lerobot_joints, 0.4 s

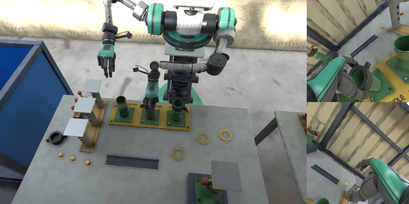R joints 48 121 -34 128 81 -20 37, 494 -371 390, 47 5 -88, 88 9 48, 79, tips 15 0 124, 24 93 125, 6 94 126, -10 40 66, -21 39 59. L joints 87 -6 -86 79 40 -89 84, 501 -180 176, 0 -1 -100, -100 0 0, 75, tips 15 0 125, 24 -90 125, 7 -91 125, -10 -40 66, -22 -39 60. Torso joints 209. Base. Camera 1138 -53 1074, -58 -9 -81, -14 99 -1
{"right_j1.pos": 47.5, "right_j2.pos": 121.2, "right_j3.pos": -33.5, "right_j4.pos": 128.1, "right_j5.pos": 80.8, "right_j6.pos": -20.0, "right_j7.pos": 37.0, "right_grip.pos": 82, "right_thumb_x.pos": 14.8, "right_thumb_y.pos": 0.2, "right_thumb_z.pos": 124.4, "right_index_x.pos": 23.8, "right_index_y.pos": 93.3, "right_index_z.pos": 125.3, "right_middle_x.pos": 5.8, "right_middle_y.pos": 94.1, "right_middle_z.pos": 125.6, "right_ring_x.pos": -10.1, "right_ring_y.pos": 40.1, "right_ring_z.pos": 66.0, "right_little_x.pos": -21.0, "right_little_y.pos": 39.5, "right_little_z.pos": 59.5, "left_j1.pos": 87.2, "left_j2.pos": -6.1, "left_j3.pos": -86.4, "left_j4.pos": 79.4, "left_j5.pos": 40.3, "left_j6.pos": -88.5, "left_j7.pos": 84.5, "left_grip.pos": 78, "left_thumb_x.pos": 15.2, "left_thumb_y.pos": -0.4, "left_thumb_z.pos": 124.5, "left_index_x.pos": 23.9, "left_index_y.pos": -90.3, "left_index_z.pos": 125.3, "left_middle_x.pos": 6.5, "left_middle_y.pos": -90.6, "left_middle_z.pos": 125.2, "left_ring_x.pos": -10.2, "left_ring_y.pos": -40.3, "left_ring_z.pos": 65.9, "left_little_x.pos": -21.7, "left_little_y.pos": -38.6, "left_little_z.pos": 59.9, "t1.pos": 208.6, "forward.pos": 0.0, "left.pos": 0.0, "turn_left.pos": 0.0}

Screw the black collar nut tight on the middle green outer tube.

{"right_j1.pos": 47.5, "right_j2.pos": 121.2, "right_j3.pos": -33.5, "right_j4.pos": 128.1, "right_j5.pos": 80.8, "right_j6.pos": -20.0, "right_j7.pos": 37.0, "right_grip.pos": 81, "right_thumb_x.pos": 14.8, "right_thumb_y.pos": 0.4, "right_thumb_z.pos": 124.4, "right_index_x.pos": 23.2, "right_index_y.pos": 92.8, "right_index_z.pos": 125.3, "right_middle_x.pos": 5.8, "right_middle_y.pos": 94.2, "right_middle_z.pos": 125.6, "right_ring_x.pos": -10.1, "right_ring_y.pos": 40.0, "right_ring_z.pos": 66.0, "right_little_x.pos": -21.5, "right_little_y.pos": 39.6, "right_little_z.pos": 58.8, "left_j1.pos": 87.2, "left_j2.pos": -6.1, "left_j3.pos": -86.4, "left_j4.pos": 79.4, "left_j5.pos": 40.3, "left_j6.pos": -88.5, "left_j7.pos": 84.5, "left_grip.pos": 68, "left_thumb_x.pos": 15.7, "left_thumb_y.pos": -13.1, "left_thumb_z.pos": 124.5, "left_index_x.pos": 23.7, "left_index_y.pos": -82.8, "left_index_z.pos": 125.2, "left_middle_x.pos": 6.5, "left_middle_y.pos": -84.8, "left_middle_z.pos": 124.7, "left_ring_x.pos": -10.2, "left_ring_y.pos": -40.2, "left_ring_z.pos": 65.3, "left_little_x.pos": -21.0, "left_little_y.pos": -38.6, "left_little_z.pos": 59.2, "t1.pos": 208.6, "forward.pos": 0.0, "left.pos": 0.0, "turn_left.pos": 0.0}
